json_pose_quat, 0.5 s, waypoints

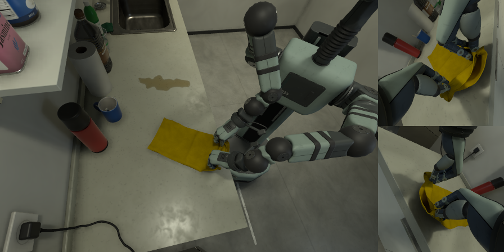R 456 -157 63, 5 -2 -100, 90 -44 6, 0, tips 12 33 106, 23 41 105, 2 45 106, -10 38 102. L 546 -136 64, 1 -1 -100, -15 99 -1, 0, tips 14 -32 105, 19 -43 106, 3 -38 105, -11 -38 102. Camera 822 -136 755, -44 -22 -87, -55 83 7
{"right": {"position": [0.456, -0.157, 0.063], "rotation": [0.025, 0.848, 0.529, 0.017], "gripper": 0.000, "thumb": [0.012, 0.033, 0.106], "index": [0.023, 0.041, 0.105], "middle": [0.002, 0.045, 0.106], "ring": [-0.010, 0.038, 0.102]}, "left": {"position": [0.546, -0.136, 0.064], "rotation": [0.003, -0.076, 0.997, -0.004], "gripper": 0.000, "thumb": [0.014, -0.032, 0.105], "index": [0.019, -0.043, 0.106], "middle": [0.003, -0.038, 0.105], "ring": [-0.011, -0.038, 0.102]}}

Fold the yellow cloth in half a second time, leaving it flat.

{"right": {"position": [0.454, -0.172, 0.089], "rotation": [0.027, 0.824, 0.566, 0.018], "thumb": [0.015, 0.056, 0.097], "index": [0.017, 0.031, 0.101], "middle": [0.004, 0.037, 0.103]}, "left": {"position": [0.539, -0.144, 0.091], "rotation": [0.005, -0.111, 0.994, -0.007], "thumb": [0.015, -0.052, 0.097], "index": [0.016, -0.032, 0.101], "middle": [0.004, -0.033, 0.102]}}
